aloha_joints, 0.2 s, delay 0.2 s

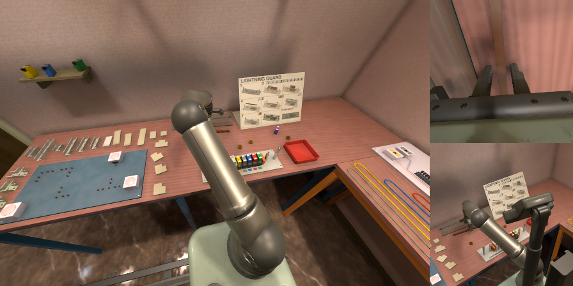R joints -30 53 -42 80 37 62 -100, 651 53 13, 0 -1 -100, -99 15 0, 30. Torso joints 474. Base. Head -12 49. Camera 9 134 633, 65 -13 -75, -20 -98 0
[-0.527, 0.925, -0.741, 1.392, 0.654, 1.076, -1.745, 0.27, 0.474, 0.000, 0.000, 0.000, -0.201, 0.850]

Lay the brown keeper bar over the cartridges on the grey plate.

[-0.522, 0.929, -0.739, 1.383, 0.652, 1.087, -1.743, 0.00, 0.474, 0.000, 0.000, 0.000, -0.200, 0.850]
